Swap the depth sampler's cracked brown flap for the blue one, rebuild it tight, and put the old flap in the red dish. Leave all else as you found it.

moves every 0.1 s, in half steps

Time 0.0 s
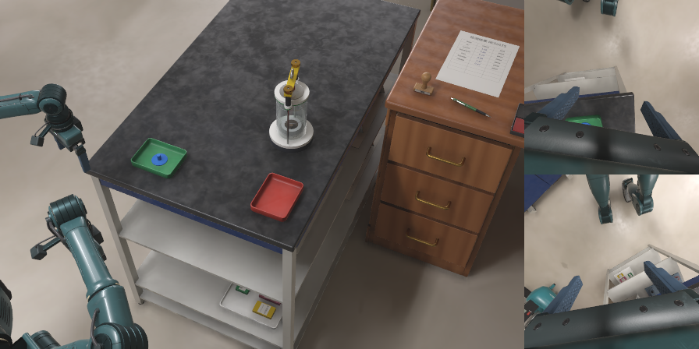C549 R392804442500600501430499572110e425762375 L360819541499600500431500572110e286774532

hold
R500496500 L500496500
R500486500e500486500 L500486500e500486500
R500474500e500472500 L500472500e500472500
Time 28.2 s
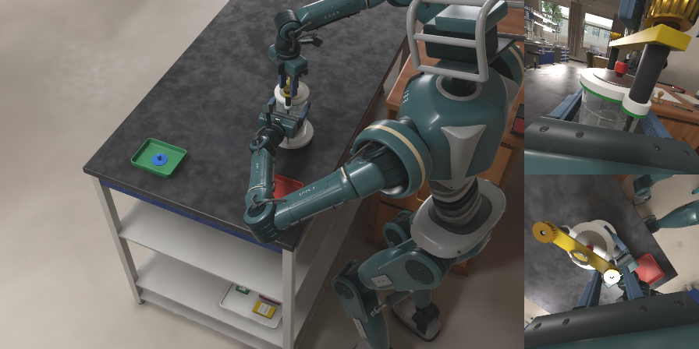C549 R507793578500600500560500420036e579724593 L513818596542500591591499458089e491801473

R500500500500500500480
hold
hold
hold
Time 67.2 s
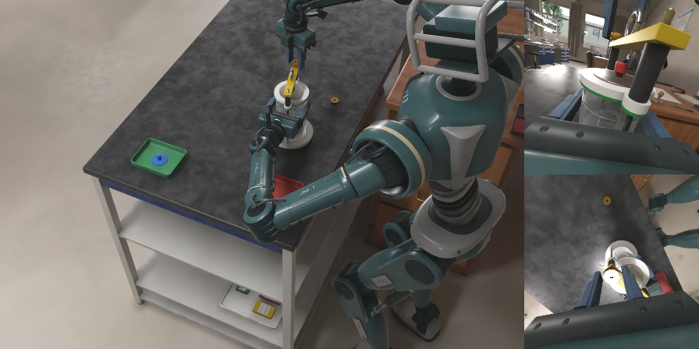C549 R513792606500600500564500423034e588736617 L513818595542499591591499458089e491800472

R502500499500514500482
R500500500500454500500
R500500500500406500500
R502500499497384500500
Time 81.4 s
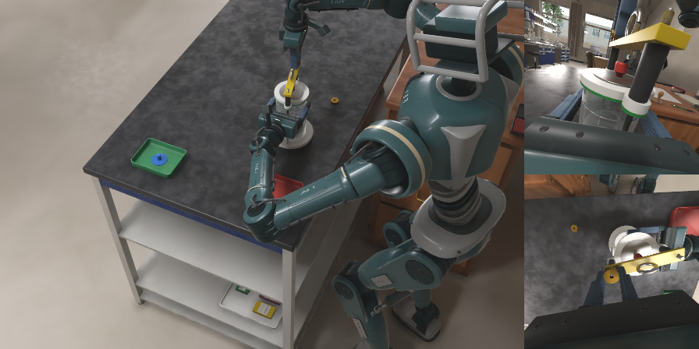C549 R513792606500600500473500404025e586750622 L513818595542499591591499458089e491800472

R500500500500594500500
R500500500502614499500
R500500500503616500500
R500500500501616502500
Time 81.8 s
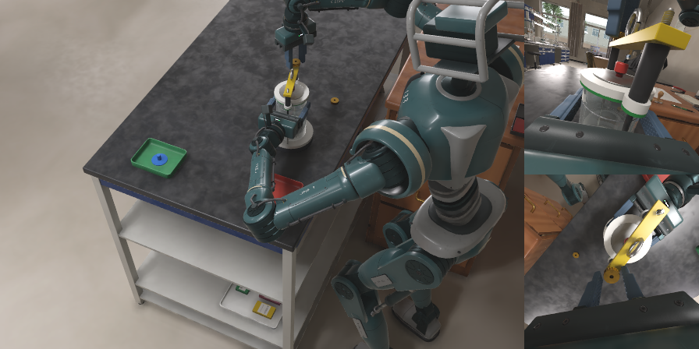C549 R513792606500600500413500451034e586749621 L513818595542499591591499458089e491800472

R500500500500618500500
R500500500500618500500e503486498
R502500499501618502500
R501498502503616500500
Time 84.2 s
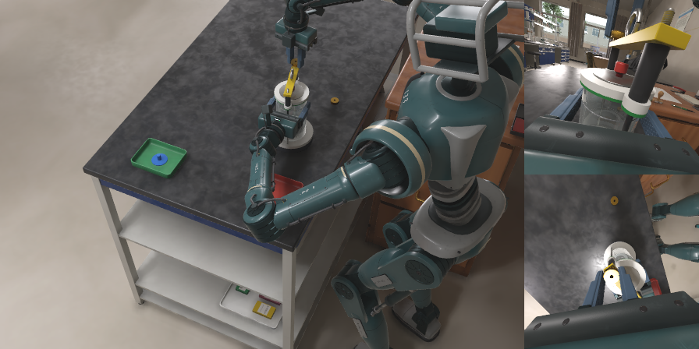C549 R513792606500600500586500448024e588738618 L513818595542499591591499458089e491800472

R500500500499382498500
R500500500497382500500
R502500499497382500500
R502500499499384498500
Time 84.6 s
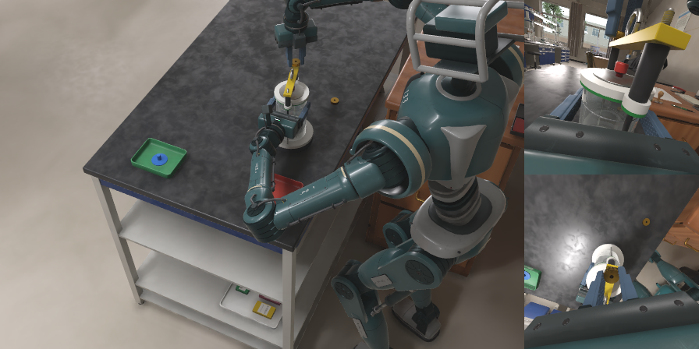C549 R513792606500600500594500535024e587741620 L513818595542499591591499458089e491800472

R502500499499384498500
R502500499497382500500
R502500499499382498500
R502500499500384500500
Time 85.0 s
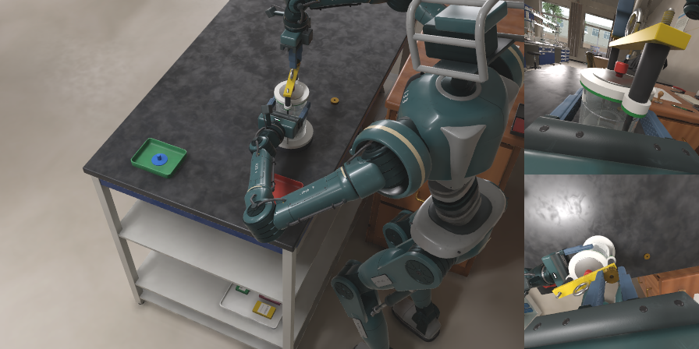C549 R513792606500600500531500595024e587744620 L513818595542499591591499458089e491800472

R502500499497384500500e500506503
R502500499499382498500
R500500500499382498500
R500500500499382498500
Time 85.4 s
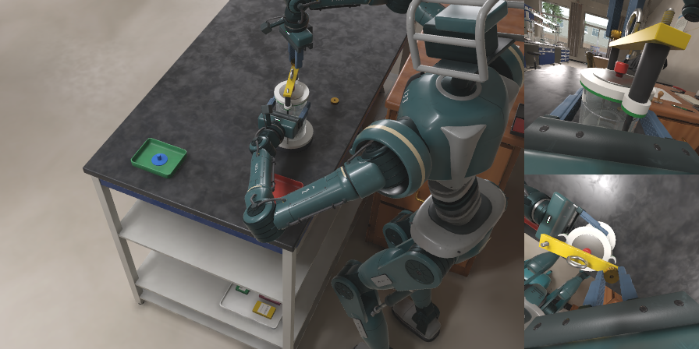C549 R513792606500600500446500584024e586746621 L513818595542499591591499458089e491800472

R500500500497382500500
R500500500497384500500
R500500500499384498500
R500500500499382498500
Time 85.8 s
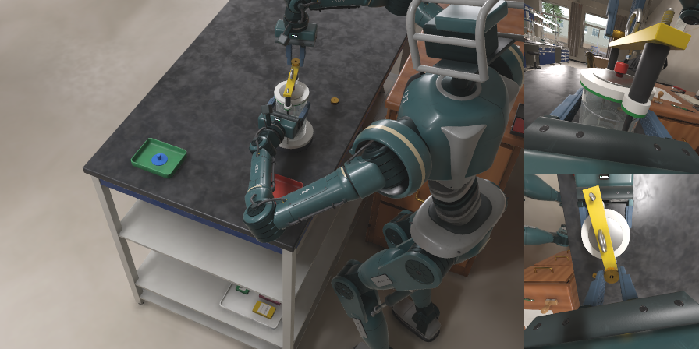C549 R513791606500600501401500510024e586748621 L513818595542499591591499458089e491800472

R500500500499382498500
R500500500499384498500
R500500500499384498500
R500500500499382498490
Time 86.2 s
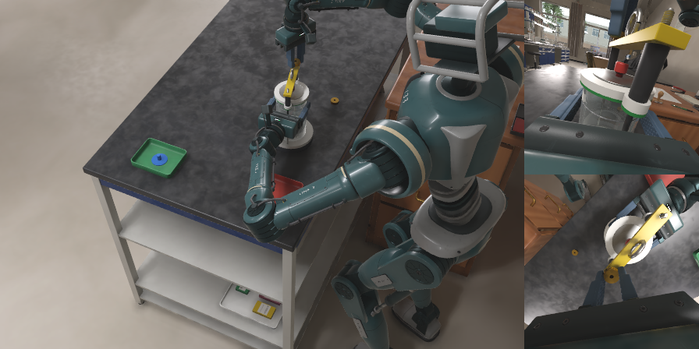C549 R513791606500600500430500429024e586750621 L513818595542499591591499458089e491800472

R500500500498390501500
R500498500498432501500
R500494500
hold
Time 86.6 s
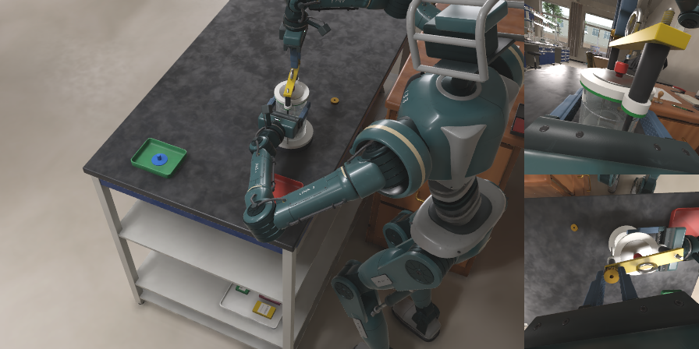C549 R513791606500600500476500403024e586751622 L513818595542499591591499458089e491800472

R500498500502500499500
hold
hold
R500494500
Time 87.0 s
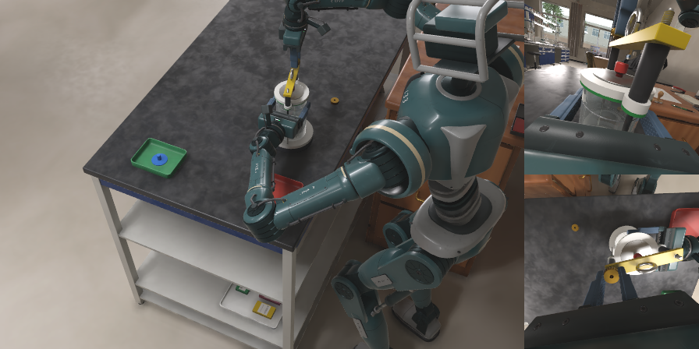C549 R513791606500600500476500403024e586750621 L513818595542499591591499458089e491800472

R502488499
R503480500500502500500 L500498500
R507474502500506500500
R525476508500522500500 L500492500
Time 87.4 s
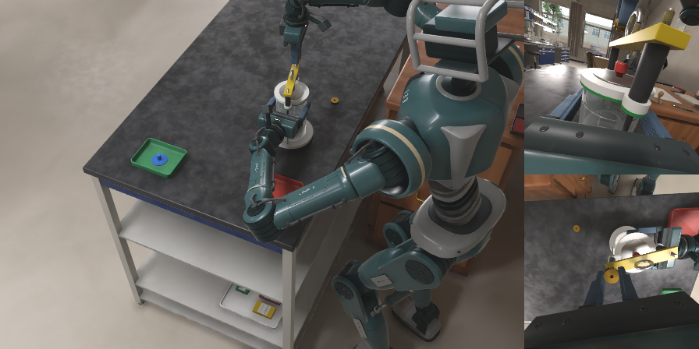C549 R514787606500600500474500404024e586748621 L513818595542499591591499458089e491800473

R547482514500542500500 L500484500
R572492519500566500500e564488548 L501472502
R584504522500584500500 L502462499
R580524520500592500500 L502444499
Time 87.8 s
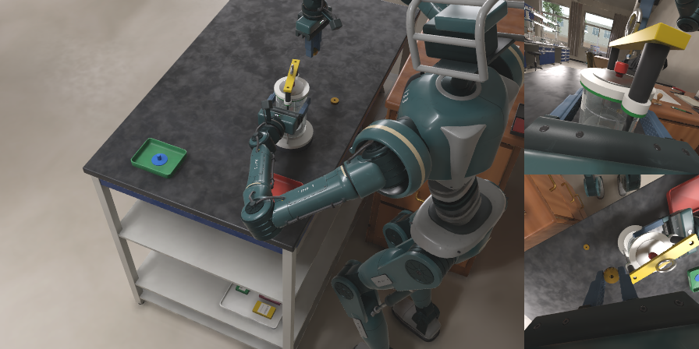C549 R528785610500600501433500426024e599746631 L513813595542500591591499458089e489797472

R568542517500596500500 L500432500
R552558514499598498500 L500424500
R543568512500600500500 L502422499
R536572510500600500500e538518518 L502422499
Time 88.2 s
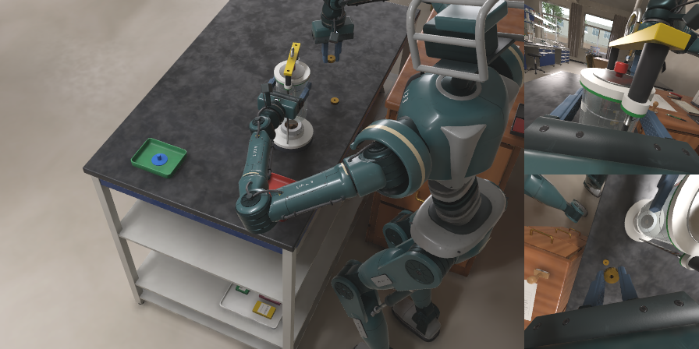C549 R541797614500600500400500492024e611751638 L513797595542500591591499458089e486788471

R532576508500600500500e530522515 L497424500
R527580504500600500500e523528512 L491432502
R521584504503600500500 L480442503
R515588503503600500500 L465456508
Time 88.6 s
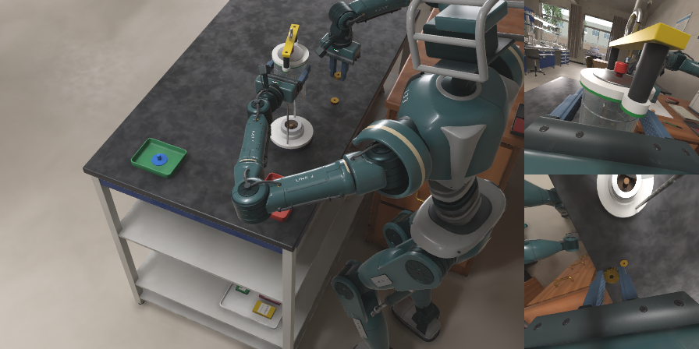C549 R546815615500600500423500563024e617757641 L510782596542500591591499458089e484778471

R511592501500600500500 L453470509e495474509
R507596502500600500500 L442482508
R503598500501598502500 L433492503
R500592500501590502500 L430498492502498499500
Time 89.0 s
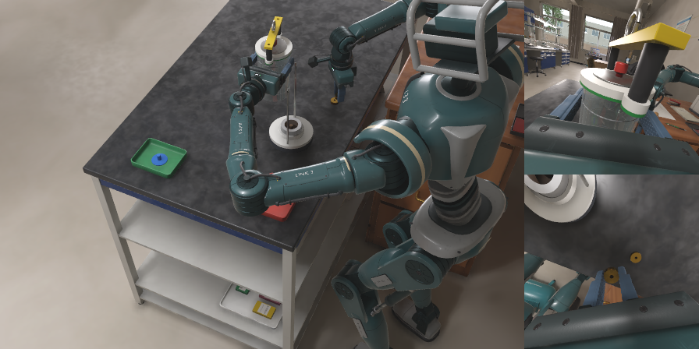C549 R548837616500600500488500599024e617767642 L498779597542500591591499458089e483774473

R500580500501578502500 L433500480
R502562499503554500500 L438504470
R500542497501530502500 L444510468
R500524500500514500500 L456524474
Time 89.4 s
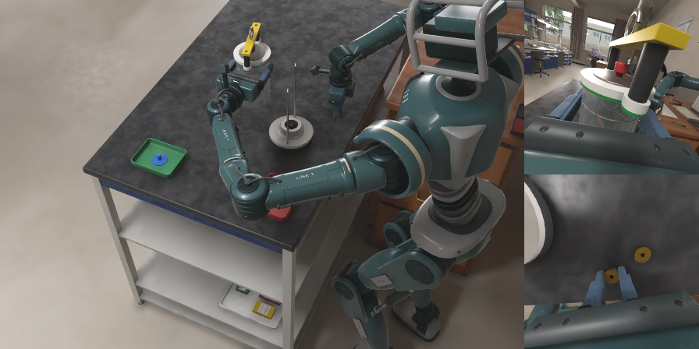C549 R548851616500600500530500595024e615774641 L484780592541499591591499459089e484775470

R501514502 L469538481
R500508500 L481552489e501516504
L492564496
L497572500
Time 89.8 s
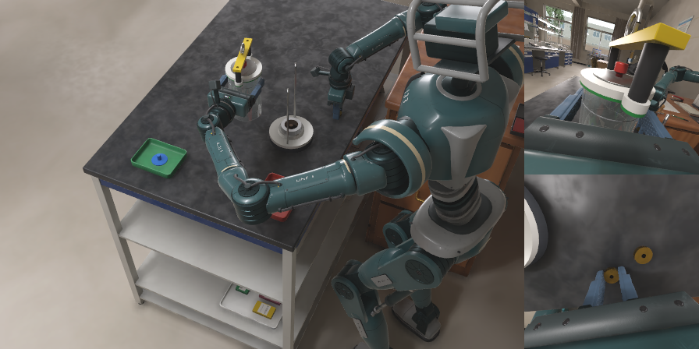C549 R548852616500600500532500595024e615775641 L479791589541499591591499459089e484779470

R500506500500498500512 L498576501
L500574503
L501574502
R502498499 L501572502
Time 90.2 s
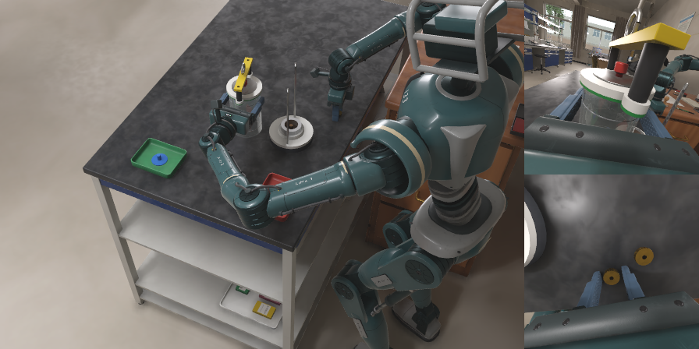C549 R548853616500600500532500595036e615775641 L479809589541499591591499459089e486788473

R502492499 L500568500e507528518
R500480500 L500558500e505522516
R497468500 L502546499
R493458498502500506500e507470505 L502534499
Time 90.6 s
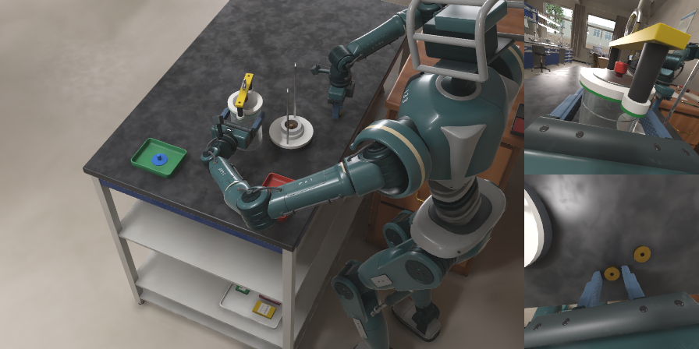C549 R548849616500600500531500595036e615774641 L479822589541499591591499459089e487794476

R487454493505500516535e512472506 L501520502
R473454486510500528500e518480506 L501512502
R461456480512500537500 L500506500
R453460473512500541500
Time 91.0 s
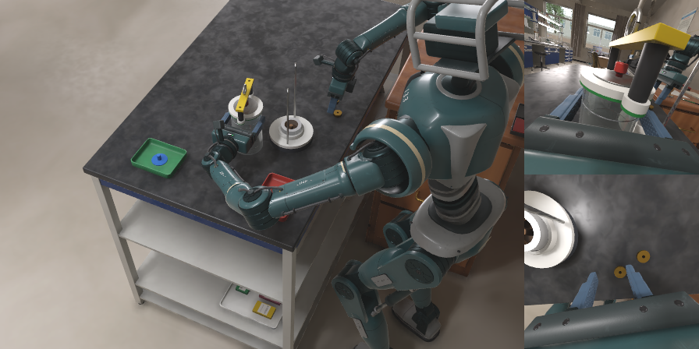C549 R542839613481598507532500595055e618768642 L479826589541499591591499459089e488795478

R450464466514500540500
R446468458512500534500
R446474451508500529500
R443478445506500523500e445502480
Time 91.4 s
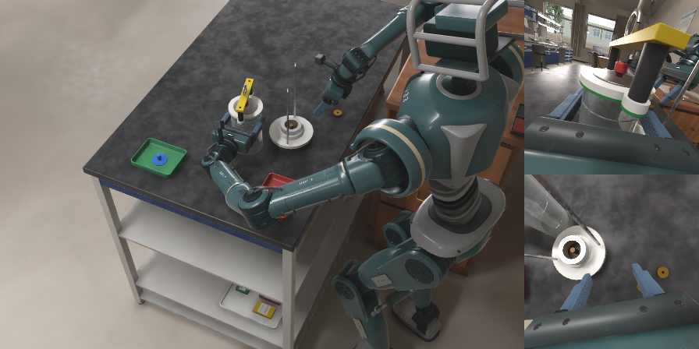C549 R530832604456588515532500595071e614769641 L479826589541499591591499459089e488795478

R444482443505500516500
R449484446506500513500
R457486455504500512500
R471492470502500509500
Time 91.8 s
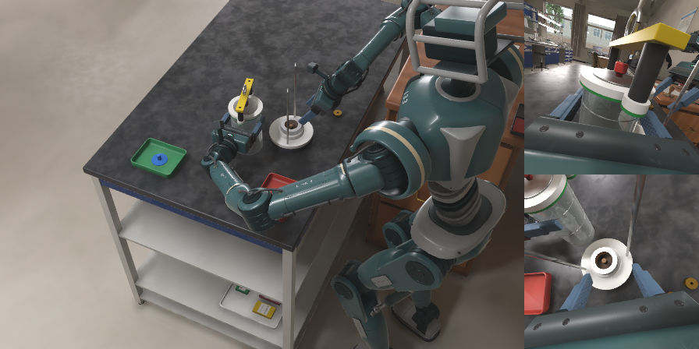C549 R519828592446582518532500595071e601770635 L479826589541499591591499459089e488796477

R483496483501500504500
R494498492
hold
hold
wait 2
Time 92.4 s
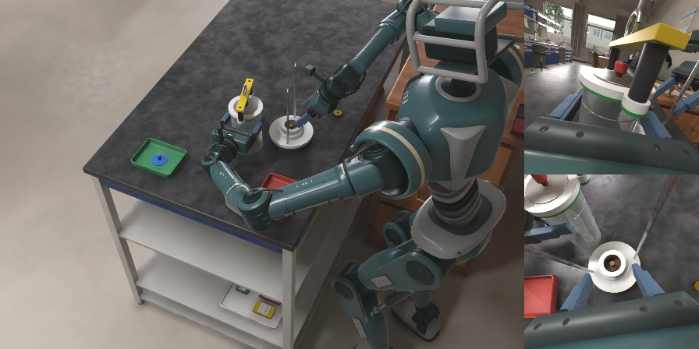C549 R517828590445581519532500595071e598771633 L479826589541499591591499459089e488796477

R496508501 L500500500500500500521
R490516503
R481528508
R473536511
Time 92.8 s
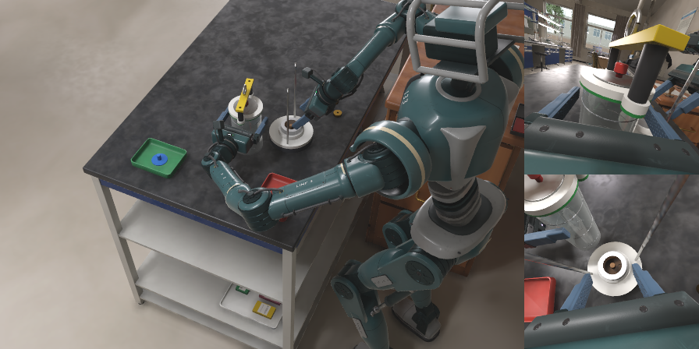C549 R515831591445581519532500595071e597773633 L479826589541499591591499459110e488796477

R473538508 L498502494
R475534507e490516490 L494500487
R482526507e490510490 L489498473
R488518504e492506493 L482496461
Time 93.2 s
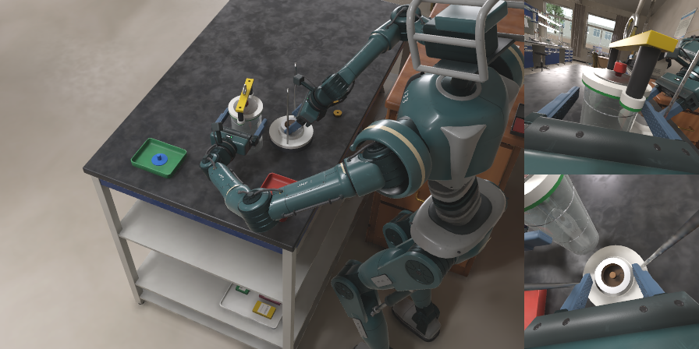C549 R509839593445581519532500595071e595777630 L478825586541499591591499459110e488795475

R493512503 L475490443
R496506501 L469482430
L474484442
L484490464
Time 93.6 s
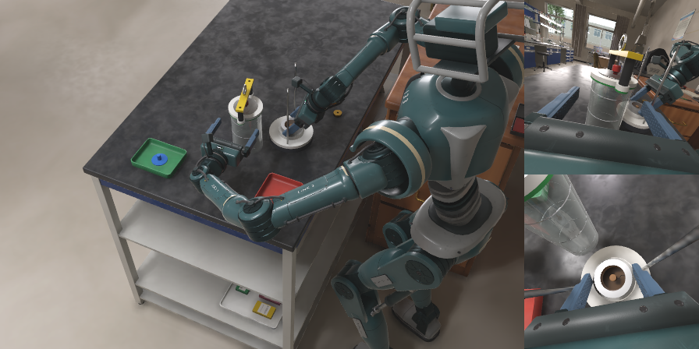C549 R508840593445581519532500595071e594777630 L472823573541499591591499459110e488791466

R498500501 L492496483
hold
hold
R500500500500500500481
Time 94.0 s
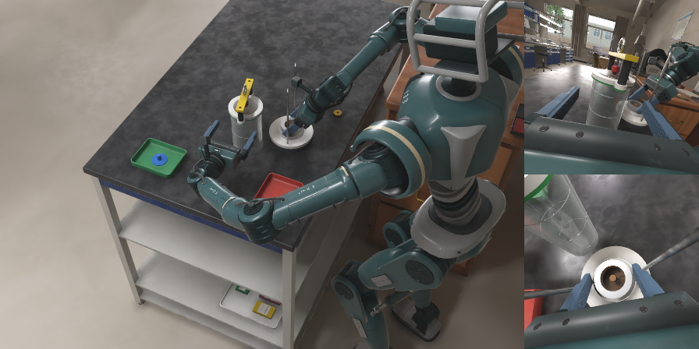C549 R508841593445581519532500595071e594777630 L471822570541499591591499459110e488791465

hold
hold
hold
hold
hold
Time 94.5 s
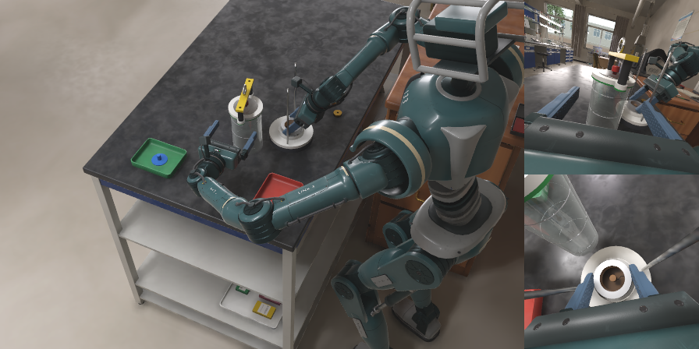C549 R508841593445581519532500595061e594777630 L471822570541499591591499459110e488791465

R500494500
R500488500
R500480500
R502472499
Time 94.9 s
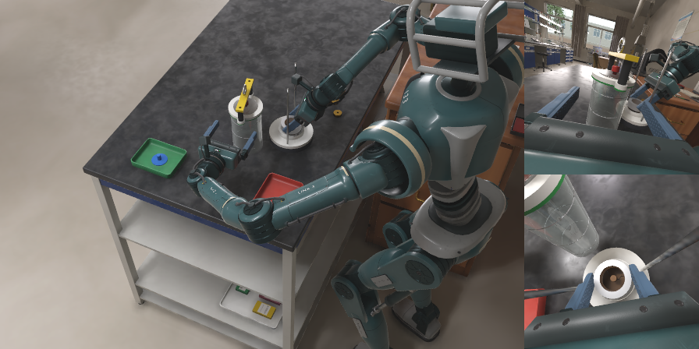C549 R508837593445581519532500595061e594776630 L471822571541499591591499459110e488791465

R509470498
R519474495
R537482488500502500500
R554490485500506500500
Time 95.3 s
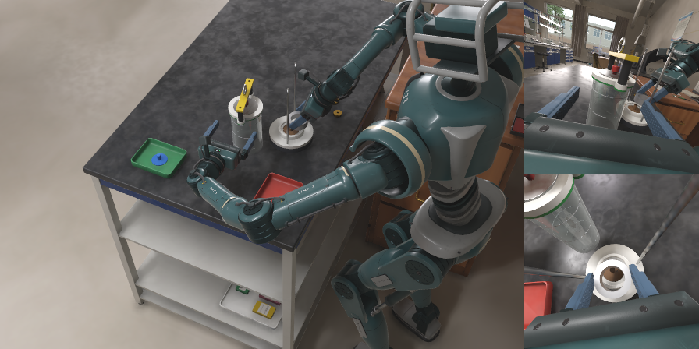C549 R514833591445581519533500594061e597774632 L471822570541499591591499459110e488791465

R570498488501518502500
R578508492500530500500e513510507
R575518494500534500500e506518501
R566528499500534500500e503528498
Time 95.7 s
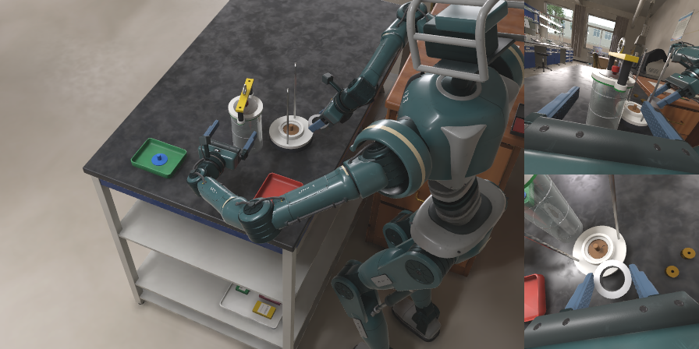C549 R531835589449581531552500585061e600776634 L471822570541499591591499459110e488791465

R548542500500524500500e502532496
R533552499500512500500e503532495
R519552498
R510544500
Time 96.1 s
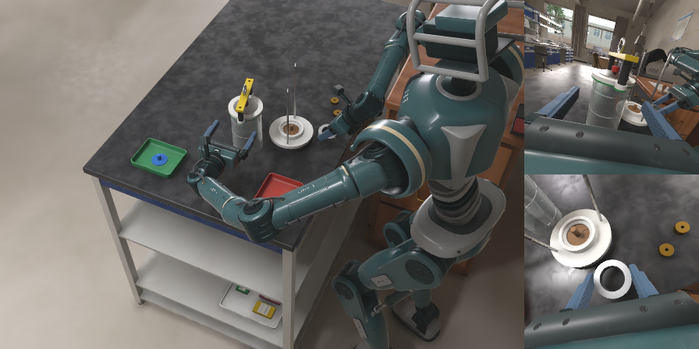C549 R537846589452581535560500580061e601783633 L471822570541499591591499459110e488791465

R504534499
R502524499
R500514500
R500508500
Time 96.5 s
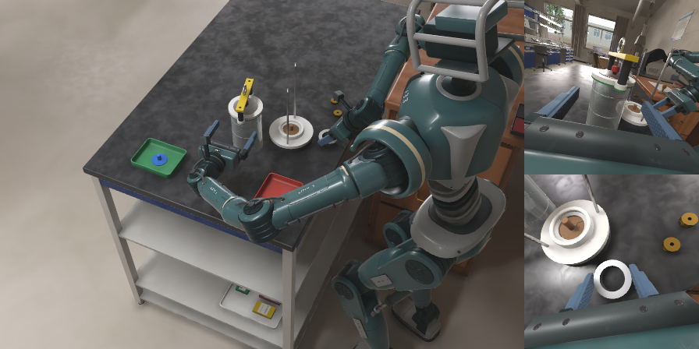C549 R537850589452581535559500580061e601786632 L471822570541499591591499459110e488791465

hold
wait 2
R500506500499500498510 L507502497491498505460
L517506492479496509460
R502500499 L530512483463492514460
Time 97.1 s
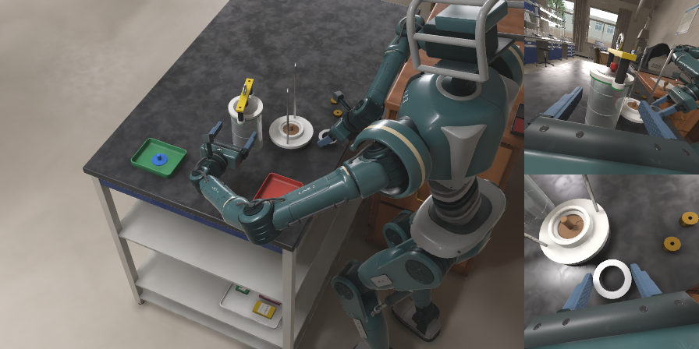C549 R537851589453581535559500580071e601787632 L473823570540508591592499460095e488788462

R503486498 L541516478451490519460
R507476499 L544514475448488518460
R508472501 L542514476450486517460
R509472505500502500500 L538512480456486515460
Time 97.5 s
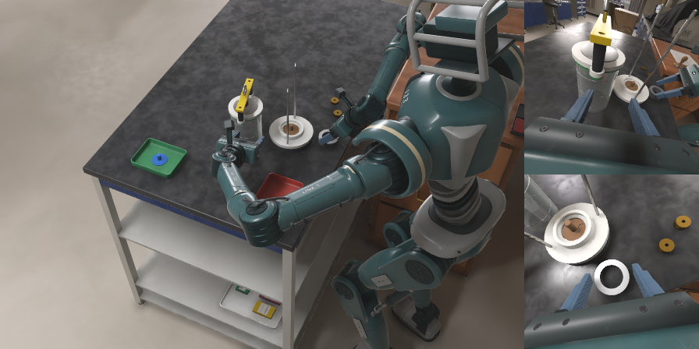C549 R539846589453581535559500580071e602785633 L482826565528546584595499469059e490774452

R511478517e512480511 L534508488466484509468e498448497
R513482523500502500500 L532506495472482507500
R516484526 L533506497474482506500
R517486527500502500500 L533506499478480502500e494470518
